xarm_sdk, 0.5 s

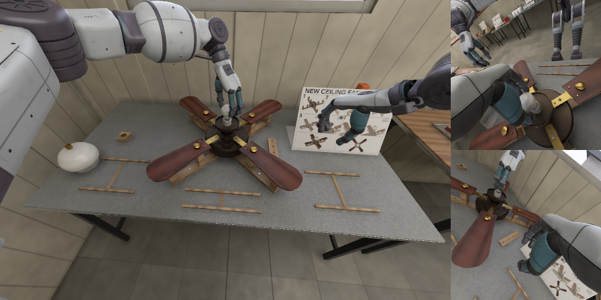R 647 -261 274, 1 0 -100, 85 52 1, 43, tips 21 26 153, 34 90 154, 9 90 155. L 777 98 242, 1 2 -100, 68 73 2, 54, tips 22 -21 153, 34 -95 155, 9 -95 155. Base. Camera 217 13 620, 66 11 -75, 16 -99 0
right.set_servo_cartesian([646.7, -260.7, 274.3, 179.3, 0.3, 121.7])
right.set_gripper_position(309)
right.move_thumb(21.2, 26.0, 153.1)
right.move_index(33.6, 89.6, 154.4)
right.move_middle(9.1, 89.8, 154.8)
left.set_servo_cartesian([776.6, 97.8, 242.1, 179.1, -0.4, 137.0])
left.set_gripper_position(389)
left.move_thumb(21.6, -20.5, 153.3)
left.move_index(33.6, -95.5, 154.6)
left.move_middle(8.8, -95.3, 154.6)
base.move(0.0, 0.0, 0.0)

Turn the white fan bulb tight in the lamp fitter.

right.set_servo_cartesian([646.4, -260.9, 274.6, 179.4, 0.4, 121.6])
right.set_gripper_position(310)
right.move_thumb(21.2, 25.4, 153.4)
right.move_index(33.6, 89.9, 154.4)
right.move_middle(9.3, 90.1, 154.9)
left.set_servo_cartesian([773.6, 99.5, 242.8, 180.0, 0.1, 194.1])
left.set_gripper_position(391)
left.move_thumb(21.5, -20.6, 153.3)
left.move_index(33.6, -95.3, 154.4)
left.move_middle(8.8, -95.2, 154.6)
base.move(-0.1, -0.1, 0.0)
